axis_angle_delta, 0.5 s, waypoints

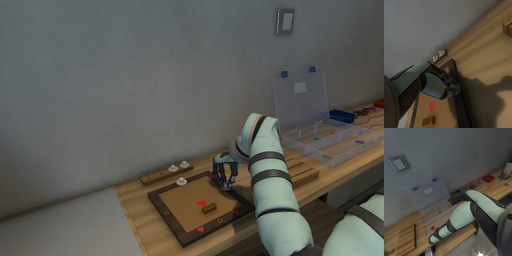R 375 -84 382, 23 78 -58, 88 -42 -22, 81, tips 13 -10 103, 18 89 104, 3 90 105. L 407 501 32, 0 0 -100, -77 -63 0, 5, tips 13 -28 105, 21 -46 106, 6 -46 105. Base. Camera -121 669 413, 92 -14 -37, -17 -98 -5

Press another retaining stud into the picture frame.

right position: -0.1 -0.1 0.0
left position: -0.1 -0.1 -1.4; gripper: 0.0; thumb: 0.1 -1.1 -0.4; index: -0.3 0.7 -0.2; middle: -0.1 0.2 -0.1
base: 0.0 0.0 0.0
